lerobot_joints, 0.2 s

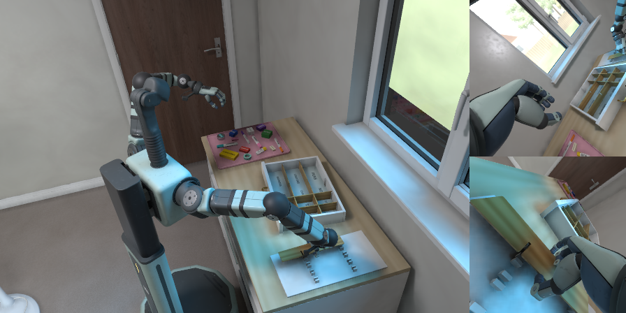R joints 128 59 -14 80 -20 -48 -108, 406 -465 774, 0 0 -100, 41 91 0, 30, tips 13 10 91, 13 69 91, 5 36 55, -8 35 49. L joints 161 10 -31 99 -73 -20 -30, 501 203 1153, 24 -37 -90, -56 70 -44, 20, tips 13 -23 105, 18 -56 106, 4 -56 105, -10 -56 102. Torso joints 670. Base. Camera -380 -1086 2025, 47 64 -60, 76 -64 -9
{"right_j1.pos": 127.6, "right_j2.pos": 58.8, "right_j3.pos": -14.0, "right_j4.pos": 80.2, "right_j5.pos": -19.8, "right_j6.pos": -47.6, "right_j7.pos": -107.9, "right_grip.pos": 37, "right_thumb_x.pos": 13.0, "right_thumb_y.pos": 10.2, "right_thumb_z.pos": 91.3, "right_index_x.pos": 13.3, "right_index_y.pos": 68.6, "right_index_z.pos": 91.4, "right_middle_x.pos": 5.3, "right_middle_y.pos": 36.5, "right_middle_z.pos": 54.9, "right_ring_x.pos": -8.3, "right_ring_y.pos": 34.6, "right_ring_z.pos": 48.8, "left_j1.pos": 161.3, "left_j2.pos": 10.4, "left_j3.pos": -31.1, "left_j4.pos": 99.0, "left_j5.pos": -73.2, "left_j6.pos": -20.0, "left_j7.pos": -29.8, "left_grip.pos": 25, "left_thumb_x.pos": 12.8, "left_thumb_y.pos": -22.8, "left_thumb_z.pos": 104.5, "left_index_x.pos": 17.6, "left_index_y.pos": -55.8, "left_index_z.pos": 105.5, "left_middle_x.pos": 3.5, "left_middle_y.pos": -55.7, "left_middle_z.pos": 105.3, "left_ring_x.pos": -10.4, "left_ring_y.pos": -56.2, "left_ring_z.pos": 102.2, "t1.pos": 670.3, "forward.pos": 0.0, "left.pos": 0.0, "turn_left.pos": 0.0}

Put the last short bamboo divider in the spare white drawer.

{"right_j1.pos": 132.0, "right_j2.pos": 58.0, "right_j3.pos": -17.2, "right_j4.pos": 81.8, "right_j5.pos": -19.5, "right_j6.pos": -48.5, "right_j7.pos": -107.4, "right_grip.pos": 19, "right_thumb_x.pos": 13.0, "right_thumb_y.pos": 12.8, "right_thumb_z.pos": 91.4, "right_index_x.pos": 13.7, "right_index_y.pos": 64.7, "right_index_z.pos": 90.8, "right_middle_x.pos": 5.3, "right_middle_y.pos": 36.5, "right_middle_z.pos": 55.0, "right_ring_x.pos": -8.3, "right_ring_y.pos": 34.1, "right_ring_z.pos": 49.3, "left_j1.pos": 161.3, "left_j2.pos": 10.4, "left_j3.pos": -31.1, "left_j4.pos": 99.0, "left_j5.pos": -73.2, "left_j6.pos": -20.0, "left_j7.pos": -29.8, "left_grip.pos": 26, "left_thumb_x.pos": 12.8, "left_thumb_y.pos": -22.9, "left_thumb_z.pos": 104.2, "left_index_x.pos": 17.6, "left_index_y.pos": -55.6, "left_index_z.pos": 105.5, "left_middle_x.pos": 3.5, "left_middle_y.pos": -55.9, "left_middle_z.pos": 105.4, "left_ring_x.pos": -10.4, "left_ring_y.pos": -56.1, "left_ring_z.pos": 102.2, "t1.pos": 670.3, "forward.pos": 0.0, "left.pos": 0.0, "turn_left.pos": 0.0}
